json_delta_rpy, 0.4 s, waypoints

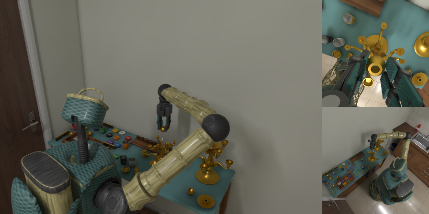R 599 -4 334, 0 0 -100, 29 -96 0, 33. Camera -463 -869 1174, 68 57 -46, 66 -75 4

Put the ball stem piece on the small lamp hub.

{"arm": {"position": {"x": -26.1, "y": -18.5, "z": -17.1}, "rotation": {"roll": 0.0, "pitch": 0.1, "yaw": 0.0}, "grip": 0.21}}
